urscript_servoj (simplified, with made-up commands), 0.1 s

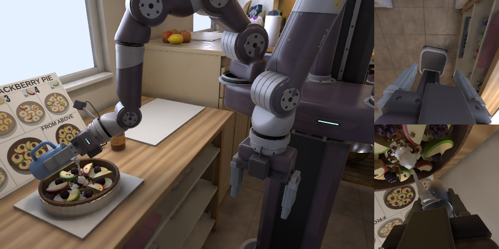R joints 35 42 43 87 -1 -56 -162, 501 -493 128, 74 -49 -46, 65 71 27, 57. L joints -33 19 40 98 0 23 33, 350 2 143, 0 0 -100, 0 -100 0, 94. Torso joints 779. Base. Camera 781 128 502, -74 -53 -42, -58 81 0
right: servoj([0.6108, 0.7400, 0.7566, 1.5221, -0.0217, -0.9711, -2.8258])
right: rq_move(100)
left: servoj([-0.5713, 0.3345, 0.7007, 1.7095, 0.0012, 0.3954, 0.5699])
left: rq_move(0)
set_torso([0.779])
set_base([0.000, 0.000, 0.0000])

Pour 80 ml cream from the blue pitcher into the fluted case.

right: servoj([0.6147, 0.7561, 0.7782, 1.5098, -0.0274, -1.0480, -2.8212])
right: rq_move(137)
set_base([0.000, 0.000, 0.0002])
